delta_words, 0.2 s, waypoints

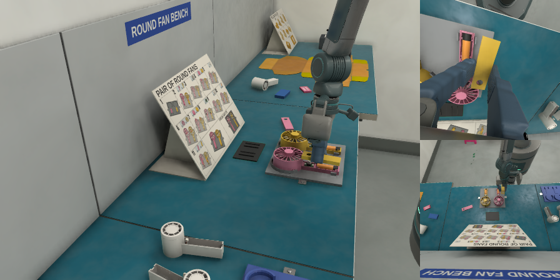R 280 515 865, -6 99 -13, -43 -14 -89, 29. Base. Camera 594, -1 46 89, 100 3 0

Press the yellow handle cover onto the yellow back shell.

R right 40 away 90 tipaway 0 close 10 B500500500
